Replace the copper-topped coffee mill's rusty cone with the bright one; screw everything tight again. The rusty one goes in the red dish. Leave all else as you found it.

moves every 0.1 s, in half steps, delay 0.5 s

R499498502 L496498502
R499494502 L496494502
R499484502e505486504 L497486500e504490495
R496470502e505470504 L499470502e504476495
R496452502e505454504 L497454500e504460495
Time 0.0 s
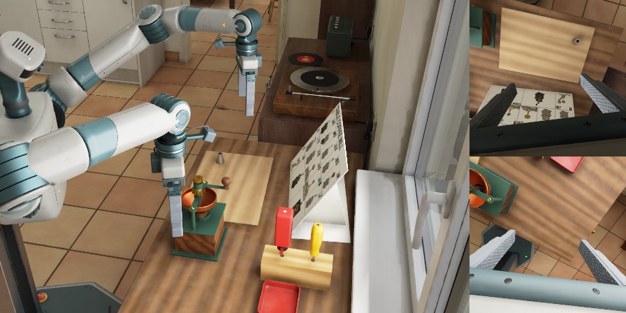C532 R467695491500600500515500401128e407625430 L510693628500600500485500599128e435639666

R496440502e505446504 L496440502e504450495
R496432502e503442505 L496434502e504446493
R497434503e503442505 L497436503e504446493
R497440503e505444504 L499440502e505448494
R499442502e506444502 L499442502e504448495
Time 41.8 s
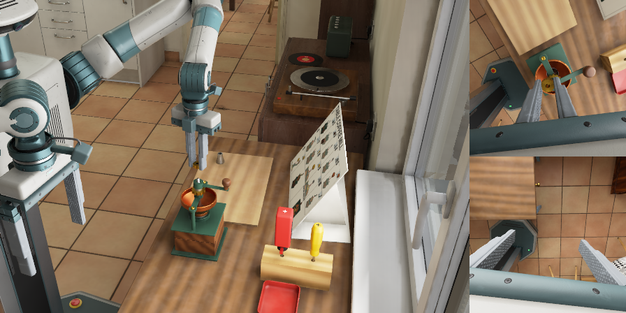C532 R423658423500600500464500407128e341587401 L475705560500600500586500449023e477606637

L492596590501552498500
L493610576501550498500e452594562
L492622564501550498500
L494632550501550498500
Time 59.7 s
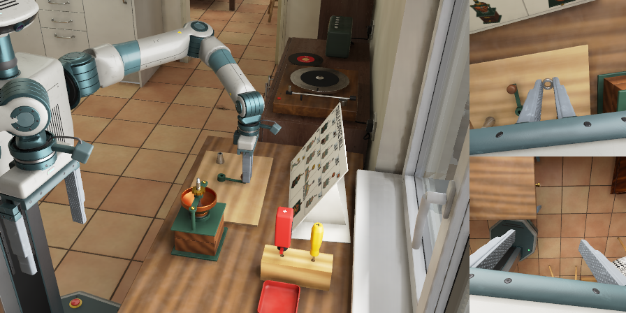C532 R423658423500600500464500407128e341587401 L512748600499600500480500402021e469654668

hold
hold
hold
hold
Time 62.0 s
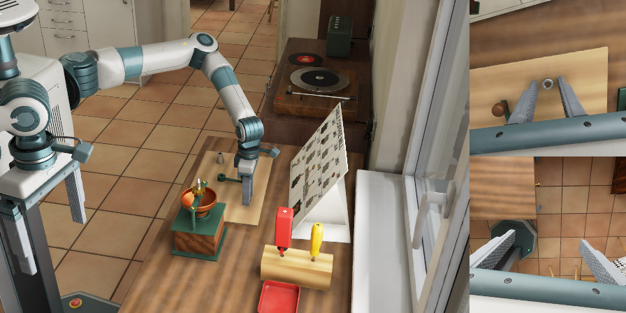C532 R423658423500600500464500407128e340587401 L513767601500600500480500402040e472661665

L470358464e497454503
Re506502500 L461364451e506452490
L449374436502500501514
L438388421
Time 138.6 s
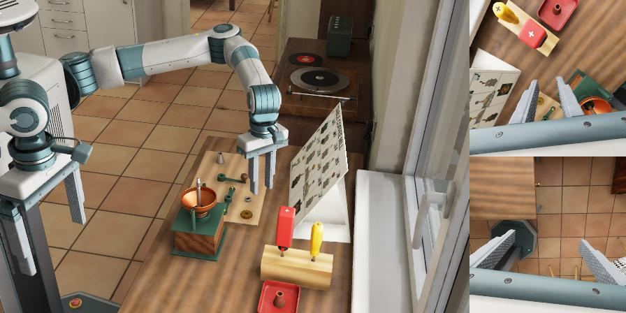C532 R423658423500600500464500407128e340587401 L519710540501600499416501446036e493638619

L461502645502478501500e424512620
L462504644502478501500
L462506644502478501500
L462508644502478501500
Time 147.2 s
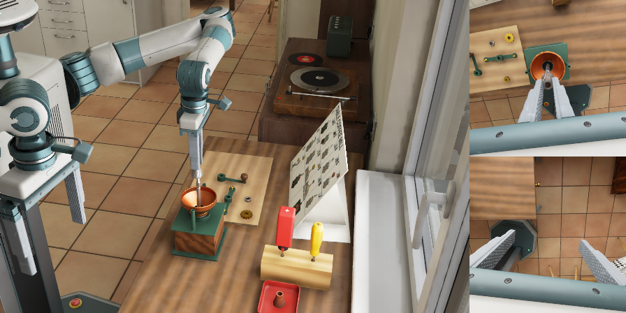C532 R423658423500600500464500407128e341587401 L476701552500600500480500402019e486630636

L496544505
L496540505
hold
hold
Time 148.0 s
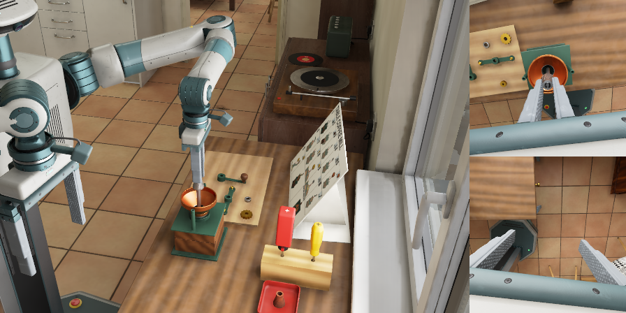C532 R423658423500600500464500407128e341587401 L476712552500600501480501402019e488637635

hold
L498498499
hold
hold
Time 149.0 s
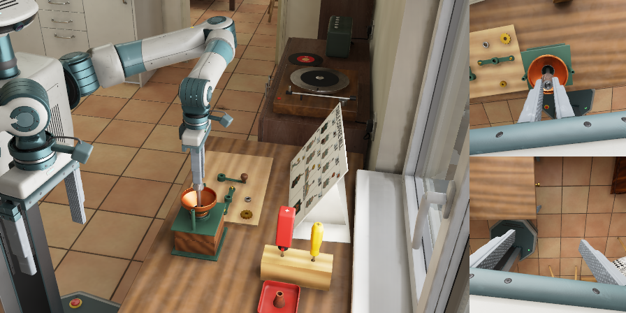C532 R423658423500600500464500407128e341587401 L476712552500600501480501402019e488637635

L501572498
L501548498
L501524498
L501512498500500500510
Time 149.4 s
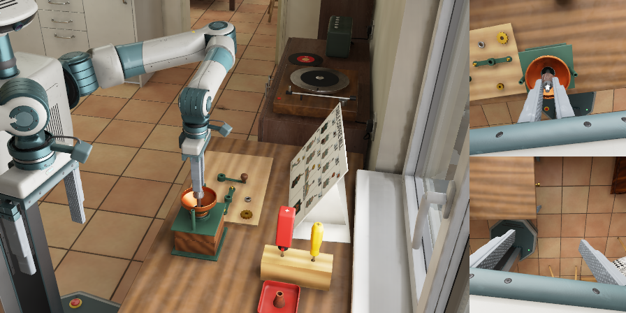C532 R423657423500600500464500407128e341587401 L476721552500600501480501402019e489642634

L503504497500500500504
L500500500
L499484502
L499462502
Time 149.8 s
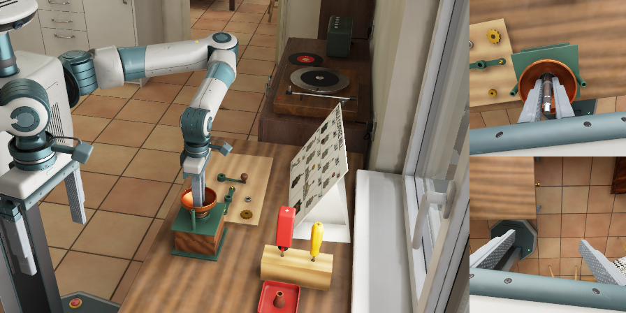C532 R423658423500600500464500407128e341587400 L476735552500600501480501402019e490650633

L499422502
L499390502e492434509
L497370500e489422509
L499370504500500500521e487426510
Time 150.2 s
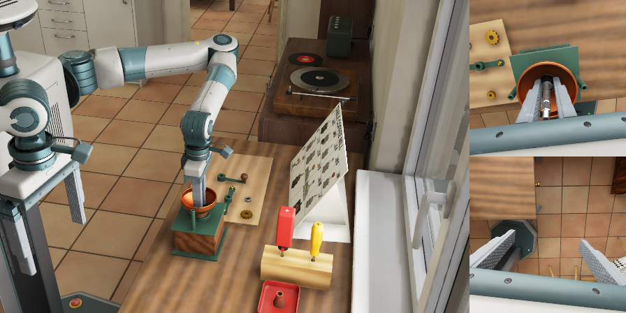C532 R423658423500600500464500407128e341587400 L476736551500600501480501402023e490651633

L506394521e481444528
L518428547
L533466581
L544492609
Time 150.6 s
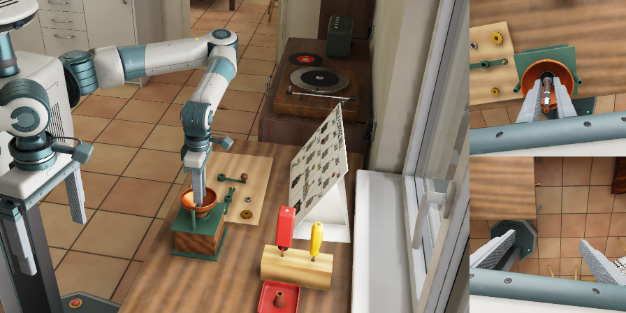C532 R423658423500600500464500407128e341587400 L477726551500600501480501402023e489645634

L551512625
L553528629e433536619
L551546625e432538608
L549562618
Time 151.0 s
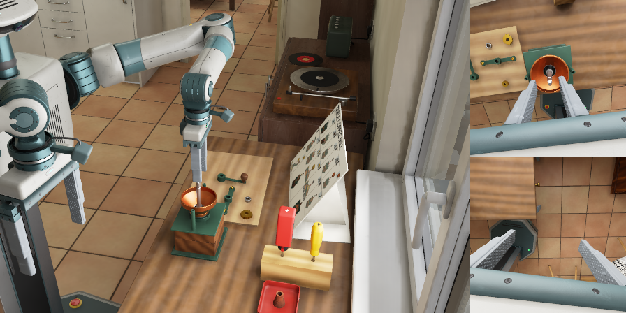C532 R423658423500600500464500407128e341587401 L478708554500600500480500402044e486635638

L544582606
L539598593
L530614576
L523626559
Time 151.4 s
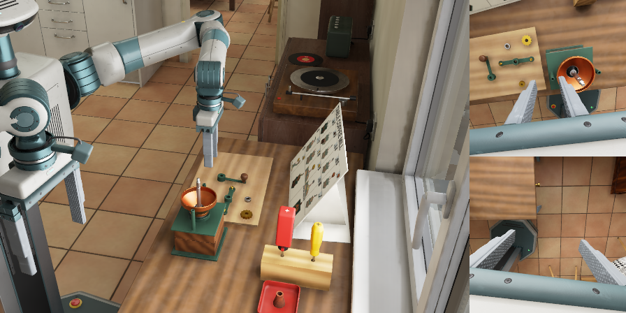C532 R423657423500600500464500407128e340587401 L485709572500600500480500402044e477639656

L515632541e490544512
L511630528e501540498
L504608517e506532492
L501580508498502499500e506524492
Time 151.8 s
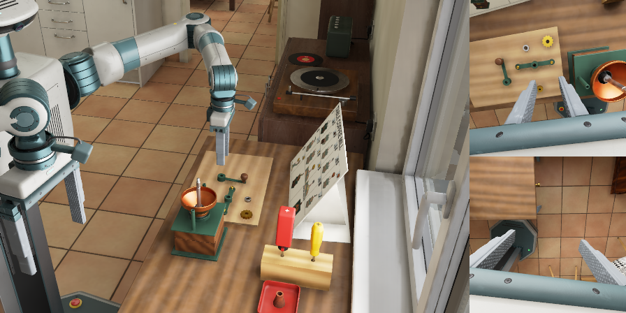C532 R423658423500600500464500407128e341587401 L493721589499600500480500402044e467647670

L499544502
L499520502
hold
hold
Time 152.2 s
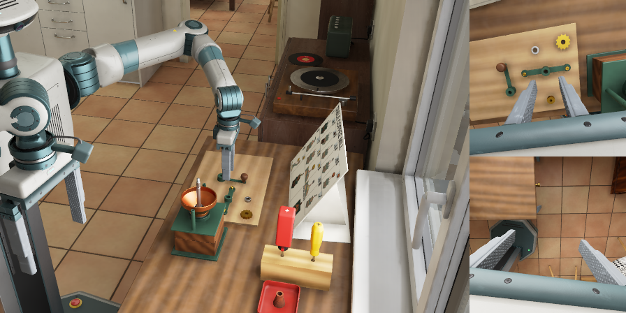C532 R423657424500600500464500407128e341587401 L497742598499600501480500402044e464654673

hold
hold
hold
L498498499
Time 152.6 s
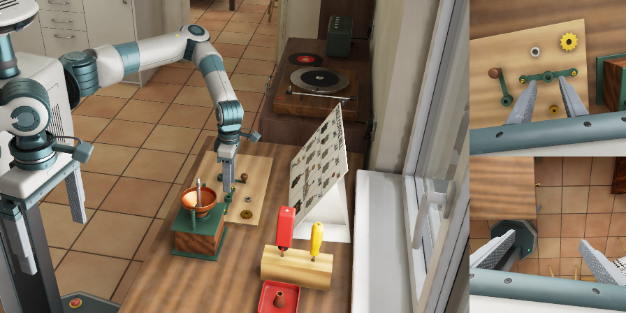C532 R423657423500600500464500407128e341587401 L497752599500600500479500402044e465657672

L497498497
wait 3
L498514499
L498534499500498500500
L499556502
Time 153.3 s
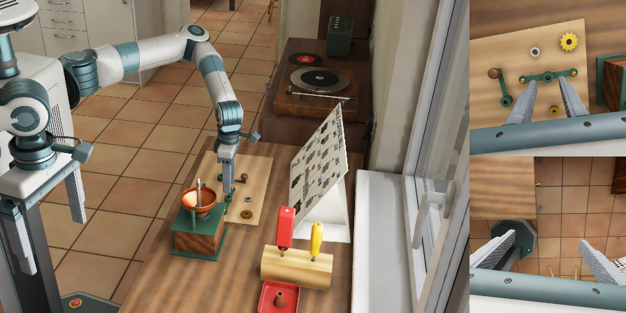C532 R423658423500600500464500407128e341587401 L497752599500600500479500402044e465657672

L499564502
L499556502
L498540499
L498520499
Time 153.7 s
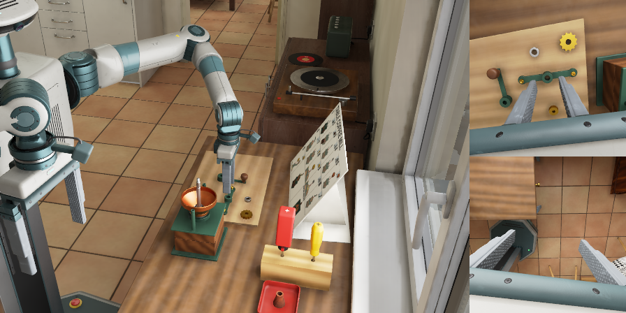C532 R423658423500600500464500407128e341587401 L497753598500600500479500402044e465657672

hold
hold
hold
L499498502501500498470
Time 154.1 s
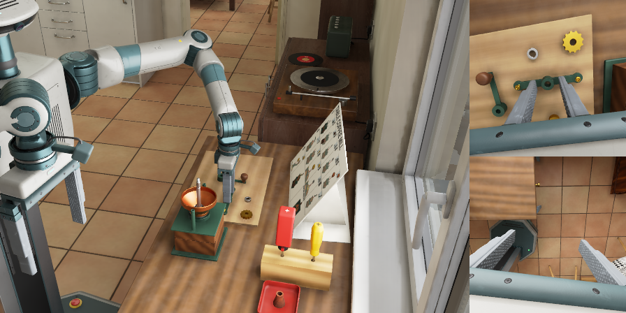C532 R423658423500600500464500407128e341587401 L497763598499600500480500402044e467661670

hold
hold
L497498500500500500500
L497494500
L497470500
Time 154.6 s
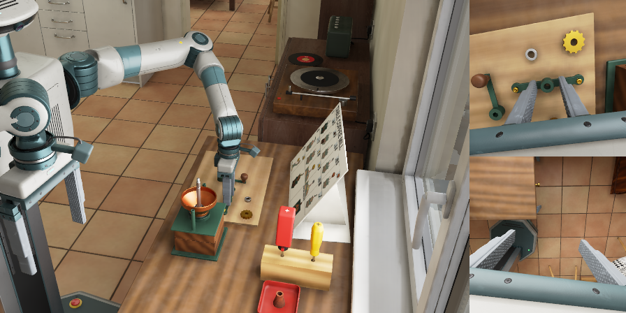C532 R423658423500600500464500407128e341587401 L497765598500600500480500402044e467662670

L498438499
L497402497e489460517
L495378496
L492364491
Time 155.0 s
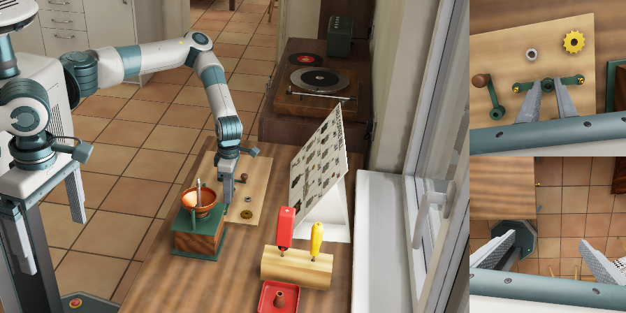C532 R423658423500600500464500407128e341587401 L497765598500600500480500402025e467662670

L489360485
L482362474
L480366465e512452486
L472370453
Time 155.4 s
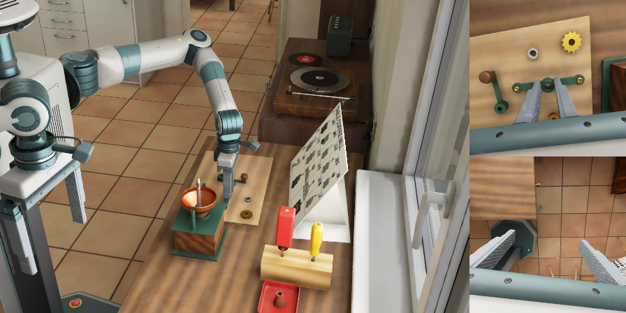C532 R423658424500600500464500407128e341587401 L497758598500600500480500402025e466660671

L467378440
L457388427
L452400414
L444418402
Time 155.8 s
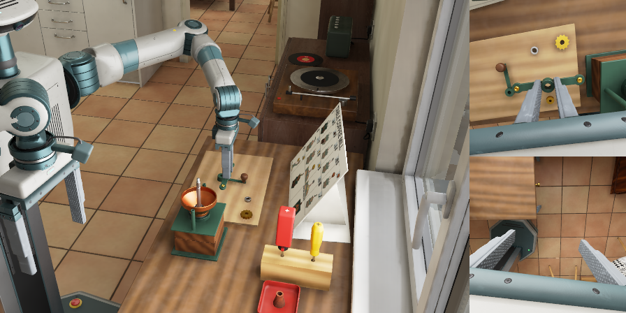C532 R423658423500600500464500407128e341587401 L496736596500600500480500402025e464652674

L440434394e562448406
L436452387e563450398
L434466383e562452387
L436482387
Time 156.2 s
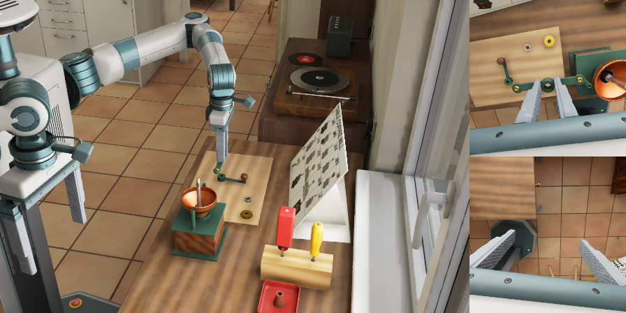C532 R423657423500600500464500407128e341588401 L491716587500600500480500402025e468645669

L442496401
L459512431
L476524461
L489522485
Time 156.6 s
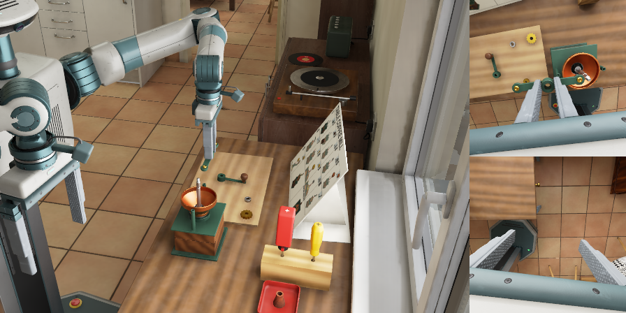C532 R423657423500600500464500407128e341587401 L482705571500600501480501402025e477636655

hold
hold
hold
hold
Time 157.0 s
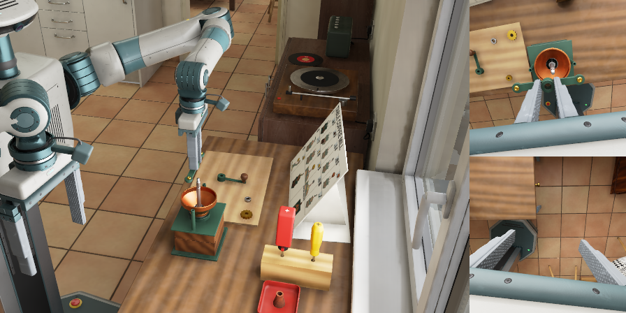C532 R423658423500600500464500407128e341587401 L473703554500600501480501402025e486632638

L514500499
L527502499
L527508499
L517514501498500499500
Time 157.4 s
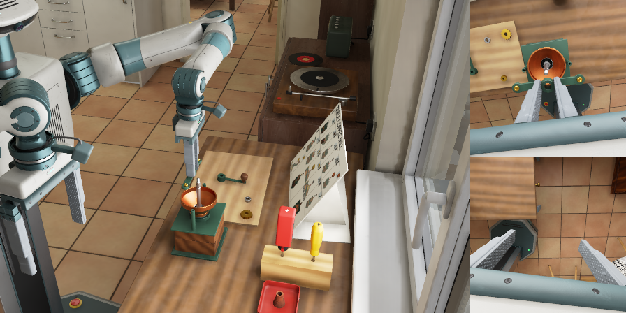C532 R423658423500600500464500407128e340587401 L472706552500600500480500402025e487633635

L504522501
L499528502
L497536500
L499542502
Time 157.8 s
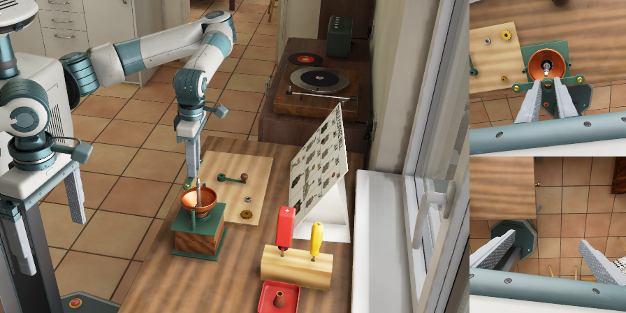C532 R423658423500600500464500407128e340587401 L474706552500600500480500402025e487634635

L499546502e505524497
L499546502e505524494
L497544500e505522494
L497540500e505526494
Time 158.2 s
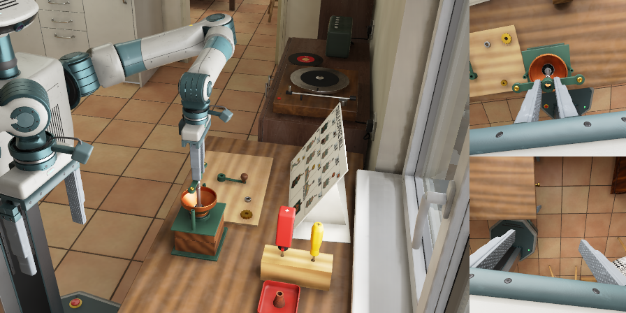C532 R423658423500600500464500407128e340587401 L476710552500600500480500402025e487636636

L499530502e503518500
L497522503
L499512502
L499508502
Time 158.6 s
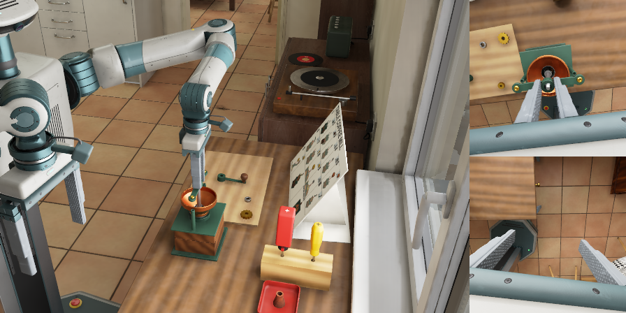C532 R423658423500600500464500407128e341587401 L476717552500600500480500402025e488640635

L499508502
L499512502
hold
hold
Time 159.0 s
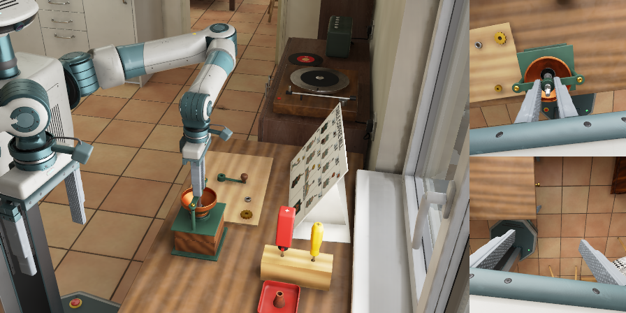C532 R423658423500600500464500407128e340587401 L476723552500600500480500402025e489643635

hold
L499502502500500500519
hold
hold
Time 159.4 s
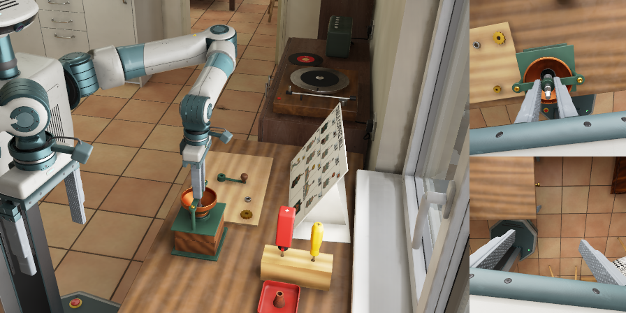C532 R423658423500600500464500407128e340587401 L476725552500600500480500402025e489644635

hold
L499496502
L499480502
L499458502
